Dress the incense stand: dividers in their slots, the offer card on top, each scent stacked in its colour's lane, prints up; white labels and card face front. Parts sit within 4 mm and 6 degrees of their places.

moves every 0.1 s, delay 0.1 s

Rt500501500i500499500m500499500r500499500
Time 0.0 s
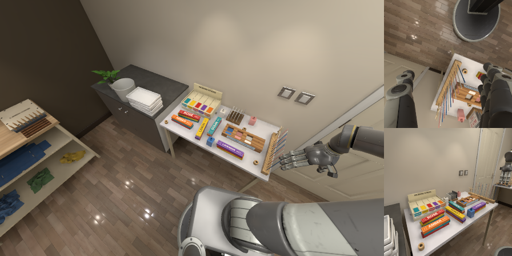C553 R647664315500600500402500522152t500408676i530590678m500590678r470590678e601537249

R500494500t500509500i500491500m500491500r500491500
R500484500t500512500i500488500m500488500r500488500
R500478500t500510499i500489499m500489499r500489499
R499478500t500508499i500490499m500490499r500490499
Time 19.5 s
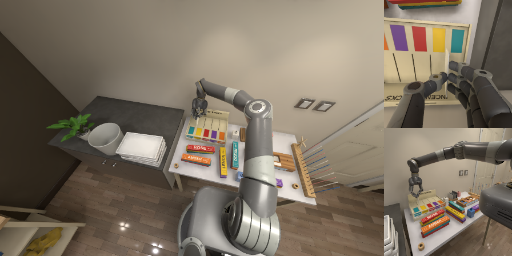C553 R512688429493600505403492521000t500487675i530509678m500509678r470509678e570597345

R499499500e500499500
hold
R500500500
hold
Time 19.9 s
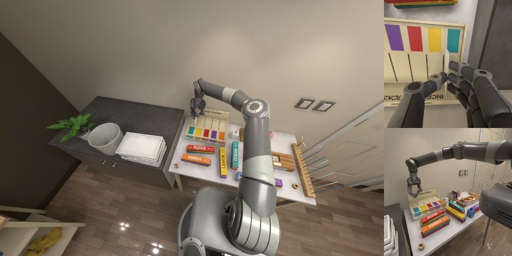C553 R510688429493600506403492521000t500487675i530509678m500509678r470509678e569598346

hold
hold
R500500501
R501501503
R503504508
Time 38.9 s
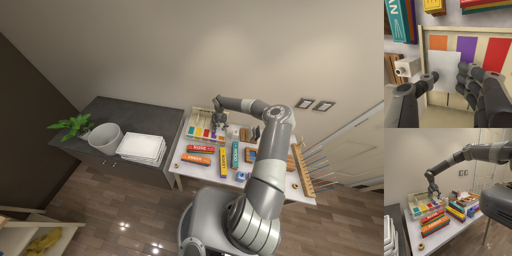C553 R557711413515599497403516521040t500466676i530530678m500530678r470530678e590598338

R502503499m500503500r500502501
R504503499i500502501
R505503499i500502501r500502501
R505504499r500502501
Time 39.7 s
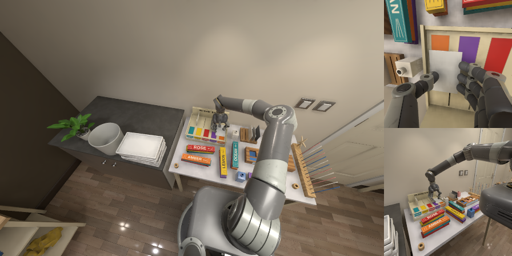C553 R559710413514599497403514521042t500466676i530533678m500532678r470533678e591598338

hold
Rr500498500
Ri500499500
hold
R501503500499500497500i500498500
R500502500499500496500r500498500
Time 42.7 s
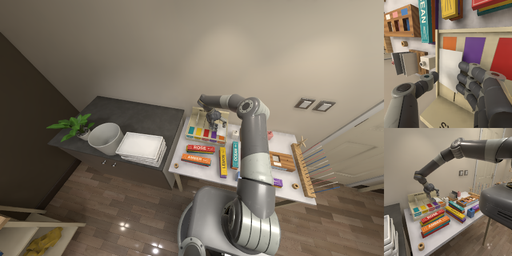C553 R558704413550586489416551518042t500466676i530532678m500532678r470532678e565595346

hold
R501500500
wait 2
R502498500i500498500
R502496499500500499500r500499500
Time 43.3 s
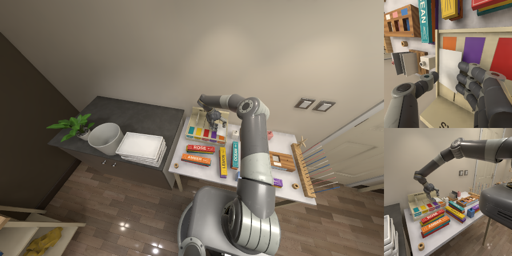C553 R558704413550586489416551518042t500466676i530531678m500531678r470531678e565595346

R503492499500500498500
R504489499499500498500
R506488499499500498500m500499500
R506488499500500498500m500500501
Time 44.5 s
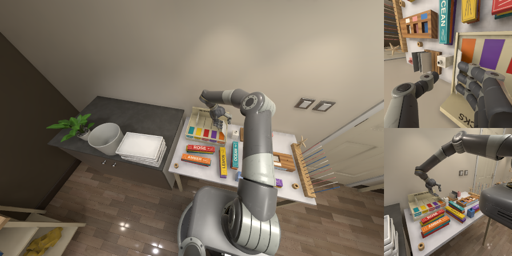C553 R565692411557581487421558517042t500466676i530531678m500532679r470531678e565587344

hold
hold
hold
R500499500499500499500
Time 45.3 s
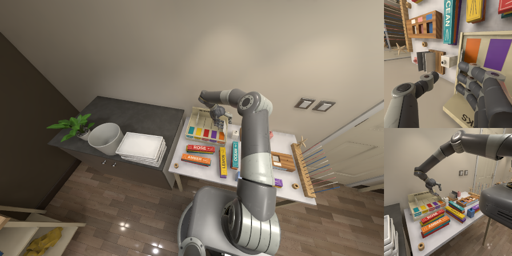C553 R567690411564576486426566516042t500466676i530531678m500532678r470532678e560587345

R502499499498500490500
R503499499498500491500
R503501500498500492500
R502503500499500495500
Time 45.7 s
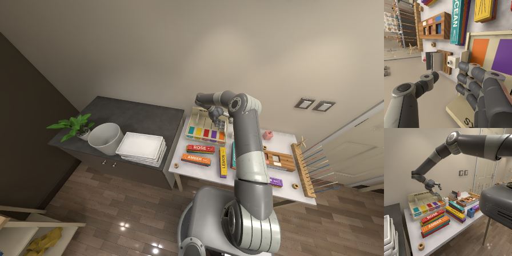C553 R568690411573567484435574514042t500466676i530531678m500532678r470532678e554590346

R500504500
R500504499500500502500
R502505499501500504500
R503505499502500505500e517498498
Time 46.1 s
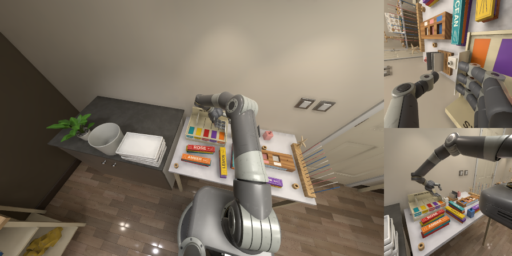C553 R568692411573567484435574514042t500466676i530531678m500532678r470532678e553592347

R504505499501500506500
R503503499501500505500
hold
R500500500500500501500
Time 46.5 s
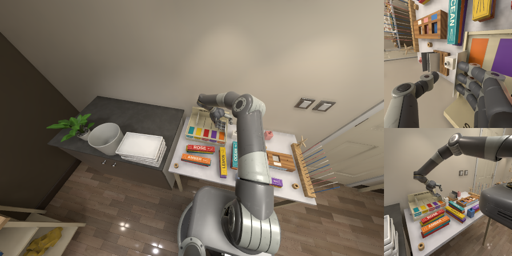C553 R569693410568571485430570516042t500466676i530531678m500532678r470532678e558591346

hold
hold
hold
hold
R500501500501500501500
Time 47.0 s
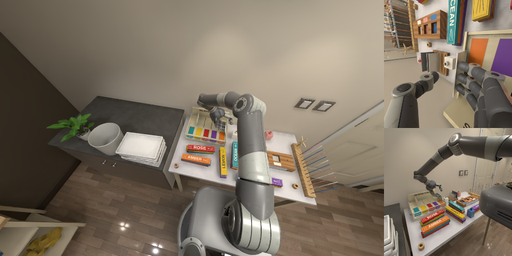C553 R569693410568572485430570515042t500466676i530531678m500532678r470532678e559591346

R500501500501500504500
R500502500501500507500
R501502499502500510500t500505500i500496500m500495500r500496500
R501503500503500512500i500495500m500494500r500495500
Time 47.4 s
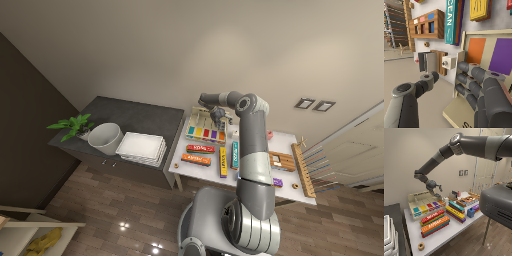C553 R569694410562577486425564516042t500467676i530531678m500532678r470531678e565589344

R501503500503500513500t500505500i500495500m500494500r500495500
R499503500503500513500t500505500i500495500m500494500r500495500
R498503500503500513500t500505500i500495500m500494500r500495500
R499504500503500513500t500505500i500495500m500494500r500495500
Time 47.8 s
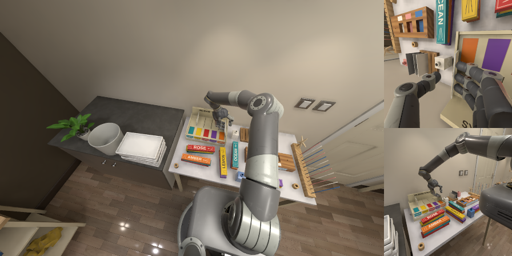C553 R568696411547588490414548519029t500473676i530525678m500524679r470525678e576586340

R499504500502500512500t500505500i500495500m500494500r500495500e527503491
R499502500502500508500t500505500i500495500m500494500r500495500
R500501500501500505500t500505500i500495500m500494499r500495500
Rt500505500i500495500m500494499r500495500
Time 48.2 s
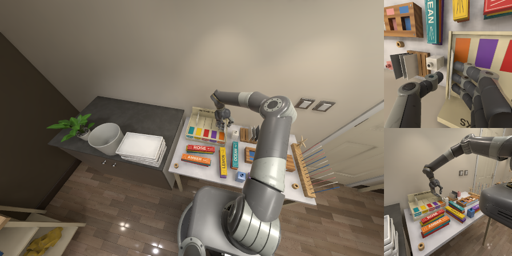C553 R567698411533594493408534520016t500478676i530519678m500517679r470519678e585587337

R500500500t500505500i500495500m500494500r500495500
R500500500t500505500i500495500m500495500r500495500
Rt500505500i500495500m500495500r500495500
Rt500505500i500495500m500495500r500495500
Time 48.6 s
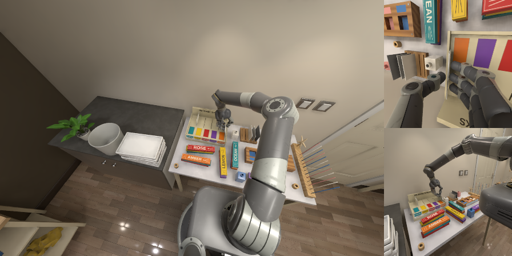C553 R567698411532595493408533520004t500484676i530513678m500511678r470513678e585587337

R500500500t500505500i500495500r500495500
Rt500501500i500499500m500499500r500499500
R500499500t500504498i500499499m500497498r500499499
R500498500t500508496i500497498m500495497r500498498
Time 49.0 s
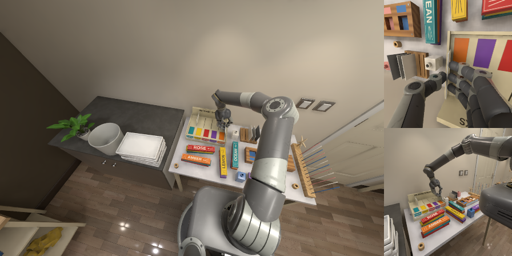C553 R567698411532594493408533520000t500486677i530510678m500510679r470510678e585587337

R498493501t500512494i500495497m500493496r500495497
R496487501501500501500t500511495m500493497
R493481503502500506500i500495498m500492497
R492479505502500510500
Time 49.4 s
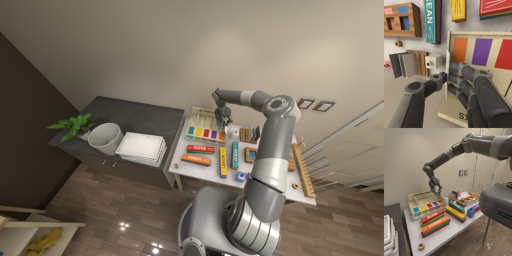C553 R565692412528596494406529521000t500488675i530510677m500509678r470510677e586584336

R492479507502500513500
R490481508503500514500e521502489
R493487506503500511500e517502491
R497494502501500506500e509501495
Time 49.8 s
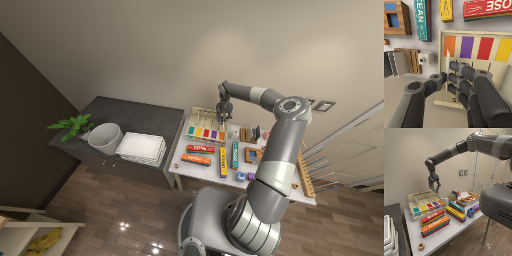C553 R561684415510599498403511521000t500488675i530510678m500509678r470509677e593583331

hold
R499500501
hold
hold
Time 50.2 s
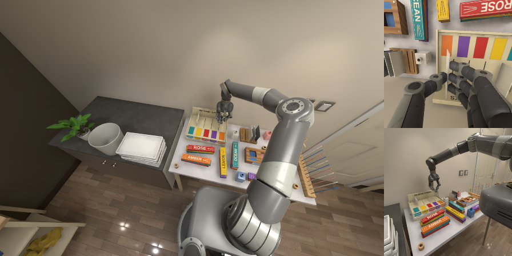C553 R561684415509600498403509521000t500488675i530510678m500509678r470509677e594584331

hold
R499499500
R496500502501500501500
R485502508501500502500
R473504515501500503500
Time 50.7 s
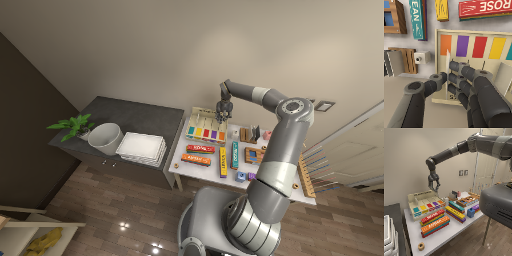C552 R558684417507600499403507521000t500488675i530510678m500509678r470509677e592585333

R459505523502500504500e479517517
R450507528503500506500e474522520
R450509528504500506500e472522520
R456511526504500505500e473521517
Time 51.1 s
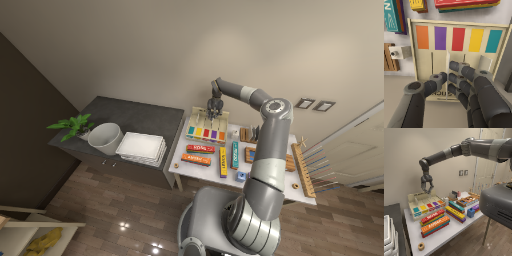C553 R540687426500600501402500521000t500488675i530510678m500509678r470509677e584591339

R469513518503500504500e481519512
R483515510
R493512504
R498508501501500501500
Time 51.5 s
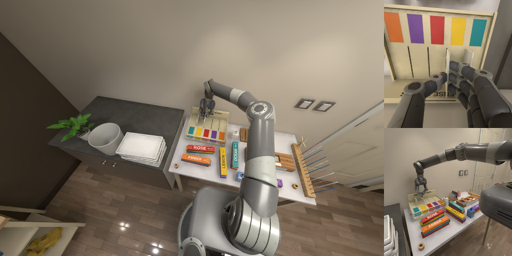C553 R528693433496600504402495522000t500488675i530510678m500509678r470509677e575599345

hold
hold
hold
R500500500
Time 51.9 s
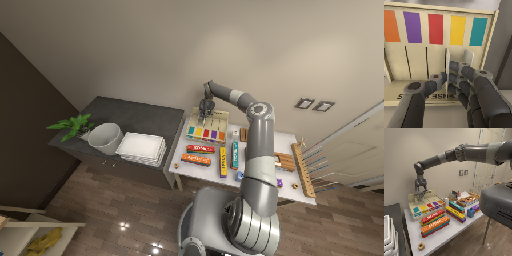C553 R528694433495600504402494521000t500488675i530510678m500509678r470509677e575600345

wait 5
R501501500
R503501499
R503502499
R502503500
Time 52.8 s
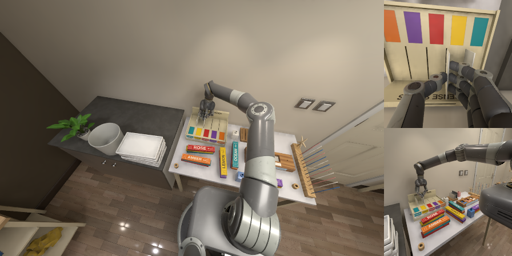C553 R529695433495600505402494521000t500488675i530510678m500509678r470509677e575601345

R500505500
R500506500500499500500
R500505499
R500503498
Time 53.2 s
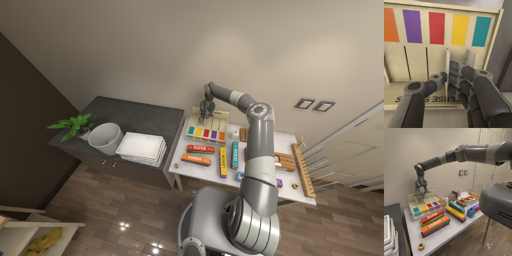C553 R529697433495600504402494521000t500488675i530510678m500509678r470509677e575602345

R499501497
R500501498
R500502500498500500500m500491496r500497499
R501504502496500501500
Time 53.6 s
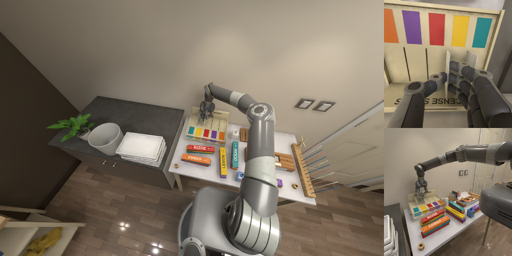C553 R529698433495600504402495521000t500488675i530510678m500509678r470509677e575602345

hold
hold
R500499499
hold
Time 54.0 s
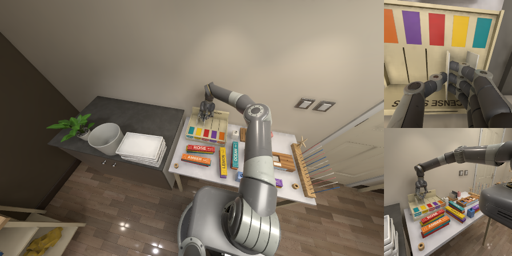C553 R529699433494600501402494521000t500488675i530510678m500509678r470509677e573604346

hold
R501503501499500500500
R501505501
R500505501
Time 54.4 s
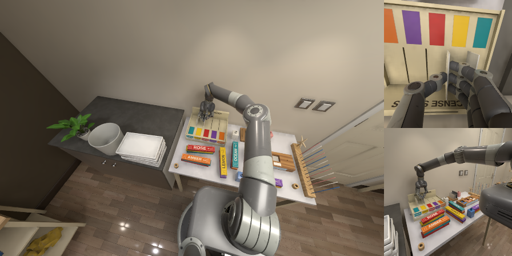C553 R529700433494600501402494521000t500488675i530510678m500509678r470509677e573604346

R500503501t500508497i500496498m500493497
R500501500t500503499i500499500m500498499r500499500
Rt500499500i500501500m500501500r500501500
R500500500t500498500i500502500m500502500r500502500
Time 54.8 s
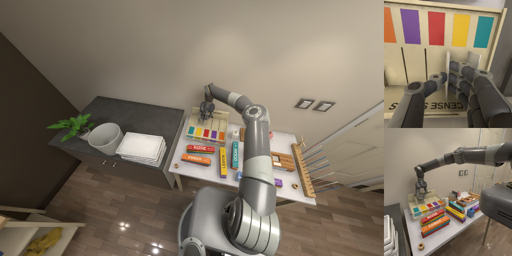C553 R529701433494600500402494521000t500487676i530510678m500510678r470510678e572605346

Rt500497500i500503500m500503500r500503500
Rt500496500i500504500m500504500r500504500
Ri500504500m500504500
Ri500503500m500504500r500503500
Ri500502500
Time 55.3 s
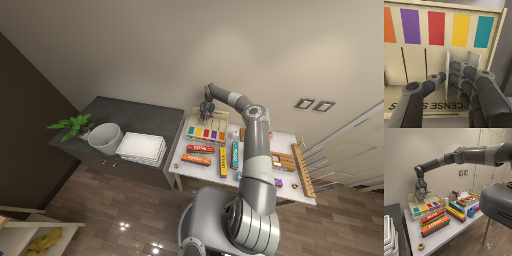C553 R529701433494600500402494521008t500483676i530515678m500514678r470514678e572605346

Rt500499500
hold
hold
R500499500r500501500
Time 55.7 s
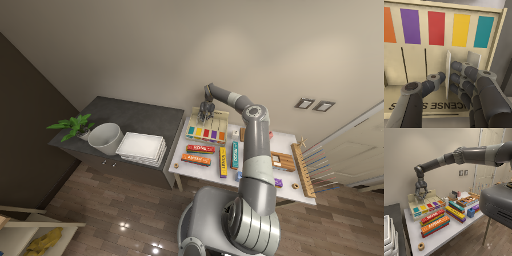C553 R529701433494600500402494521011t500482676i530516678m500516678r470516678e572605346

R501496500
R504487499
R509478497
R522473494e519483491
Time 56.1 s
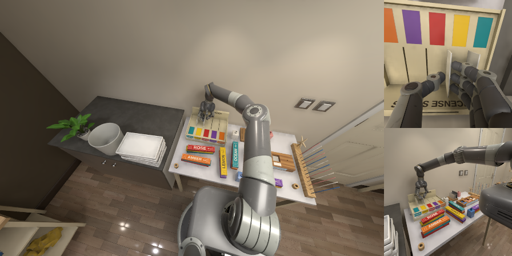C553 R530697433494600501402494521011t500482676i530516678m500516678r470517678e574602345

R537474491e527481487
R552481488499500499500e533483483
R560490485e538489480
R564497484499501499500
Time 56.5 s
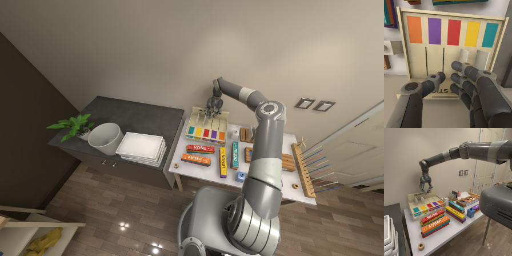C553 R548688429496600500402496521012t500482676i530516678m500517678r470517678e589594338

R566499484
R565500483500500499500e533494477
R566500483e531497478
R566500484499500499500e526498479
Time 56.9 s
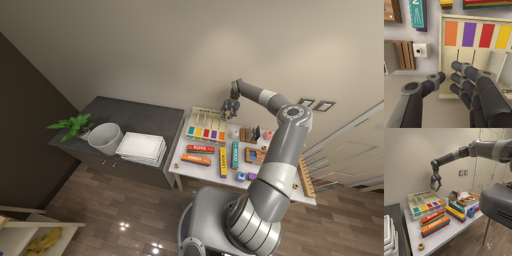C553 R578687421497600501402497521012t500482676i530516678m500517678r470517678e604591327

R565501484499500498500e523500480
R565505484e522503481
R562509485e520507482
R554516487500500498500
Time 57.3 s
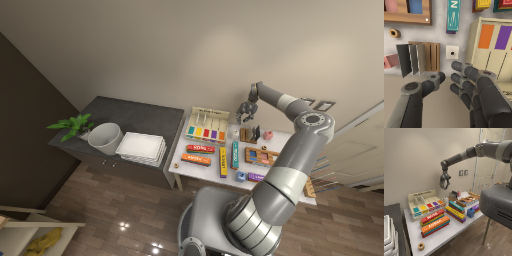C553 R607689415498600500402498521012t500482676i530516678m500517678r470517678e614593319

R543522489
R527520493
R514515497
R505509499
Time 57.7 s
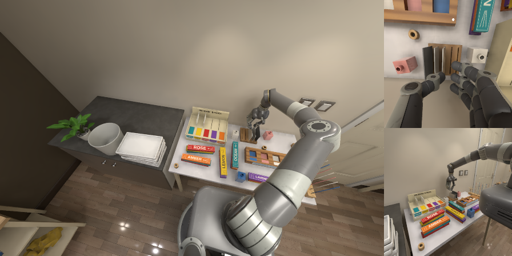C553 R623697410499600500402499521012t500482676i530516678m500517678r470517678e618598317

hold
R501500500
hold
hold
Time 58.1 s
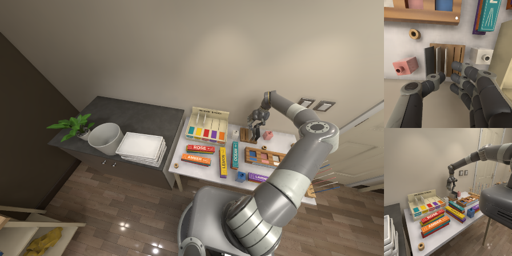C553 R624699410500600500402500521012t500482676i530516678m500517678r470517678e618598317

R499500500
hold
hold
hold
R500502500
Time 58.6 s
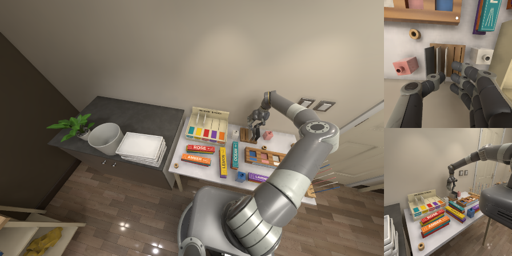C553 R624699410500600500402500521012t500482676i530516678m500517678r470517678e618598317

R500507500
R500517500500501500500
R500526500e502518502
R499526500
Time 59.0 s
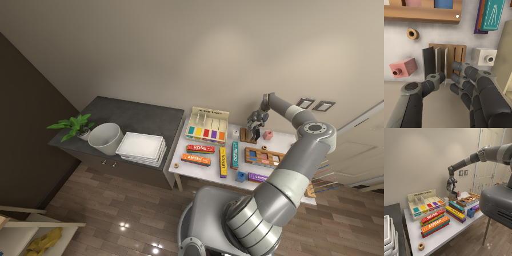C553 R624706410500600500402500522012t500482676i530516678m500517678r470517678e618603318

R499520500
R499513500
R498509500
R498505500
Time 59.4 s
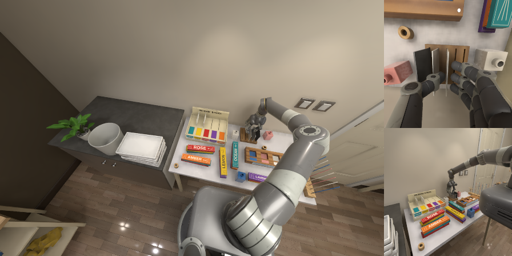C553 R624712410500600500402500522012t500482676i530516678m500517678r470517678e618607319

R499502500
hold
R500500500t500504500i500496500m500495500r500497500
Rt500505500r500496500
Ri500495500m500494500r500496500
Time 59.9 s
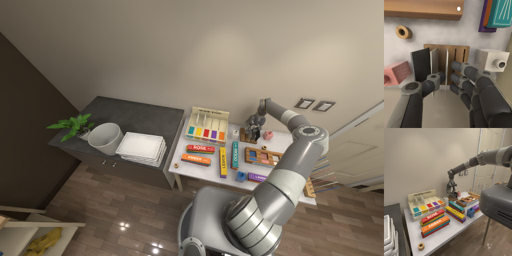C553 R623713410500600500402500522008t500483676i530514678m500514678r470515678e618607319

Rt500505500i500495500m500494500r500496500
Rt500505500i500495500m500495500r500496500
Rt500499500i500496500m500499499r500496500
Rt500499500i500500499m500500499r500496500
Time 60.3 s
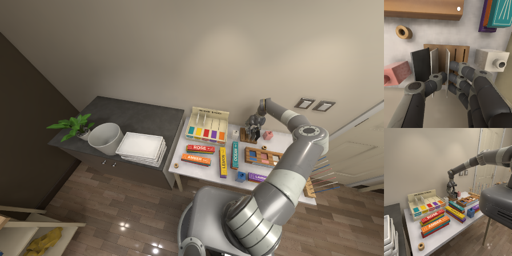C553 R623713410500600500402500522000t500487676i530510679m500510679r470511678e618607319

Rt500505498i500498499m500496499r500500499
Rt500510496i500497498m500494498r500499499
Rt500514494i500494498m500492497r500497498
Rr500495498
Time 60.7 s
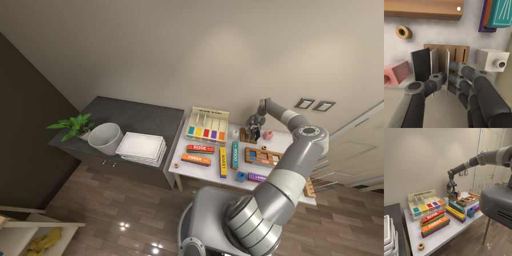C553 R623713410500600500402500522000t500488676i530509678m500509678r470510677e618607319

hold
Rm500492497
R500500500
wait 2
R500499500
R500498500
R500494500
R499489500
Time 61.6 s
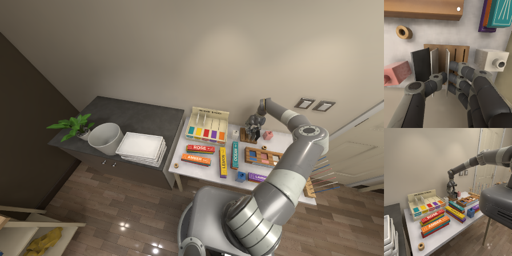C553 R623712410500600500402500522000t500488676i530509678m500509678r470510677e618606319

R499483500
R499477500
R499468500e501484496
R498462500
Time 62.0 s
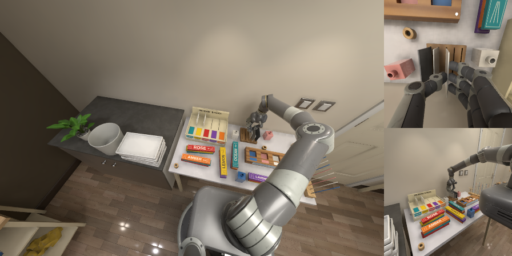C553 R623702410500600500402500522000t500488676i530509678m500509678r470510677e618600317

R498463500
R498468501
R499480500
R500492500
